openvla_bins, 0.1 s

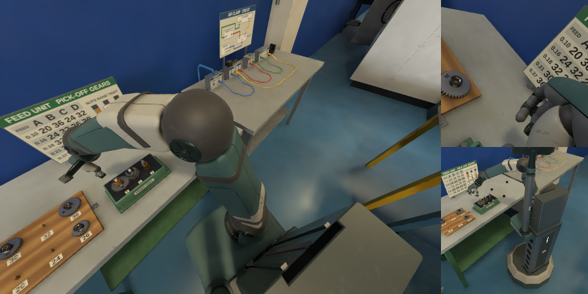R -461 99 542, -2 68 74, -93 -29 24, 20, tips 16 23 106, 17 72 107, 6 43 74. Base. Camera 1462, 0 -62 -78

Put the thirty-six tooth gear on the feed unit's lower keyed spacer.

117 136 128 119 132 138 55 128 128 128 128 128 128 128 128 128 128 128 128
